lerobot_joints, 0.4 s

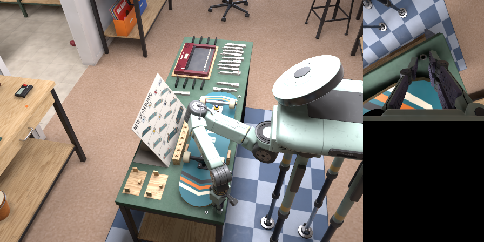R joints 17 104 -77 138 -71 88 -28, 403 255 28, 0 0 -100, 49 87 0, 22. Torso joints 600. Base. Camera 317 970 1346, 21 -66 -72, -97 -23 -7
{"j1.pos": 16.6, "j2.pos": 104.1, "j3.pos": -76.9, "j4.pos": 137.8, "j5.pos": -71.0, "j6.pos": 88.3, "j7.pos": -28.1, "grip.pos": 18, "t1.pos": 600.5, "forward.pos": 0.0, "left.pos": 0.0, "turn_left.pos": 0.0}

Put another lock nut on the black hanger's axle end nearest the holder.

{"j1.pos": 16.5, "j2.pos": 103.5, "j3.pos": -78.5, "j4.pos": 138.3, "j5.pos": -72.5, "j6.pos": 87.5, "j7.pos": -27.9, "grip.pos": 0, "t1.pos": 600.5, "forward.pos": 0.0, "left.pos": -0.1, "turn_left.pos": 0.0}
